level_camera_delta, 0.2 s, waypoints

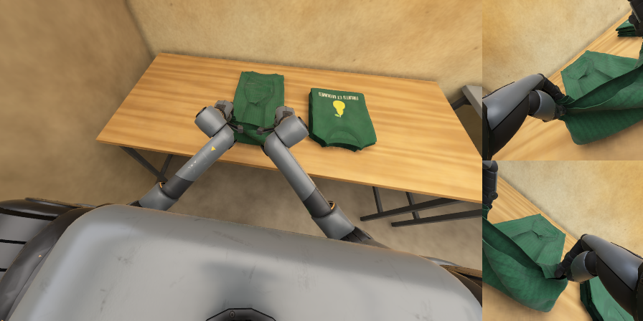R 149 516 439, 4 96 27, 15 -27 95, 0, tips 10 54 118, 23 35 119, 6 67 125, -13 50 121. L -52 521 472, 4 96 27, -15 27 -95, 0, tips 13 -48 122, 25 -59 125, 6 -64 123, -13 -55 121. Base. Head 9 62. Camera 641, 0 88 47, 100 0 0

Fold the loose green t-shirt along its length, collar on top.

R501499505499500500500t512525484i499490494m500484494r500500500 L502500505498500500500t510466478i498525488m500510496r500500500
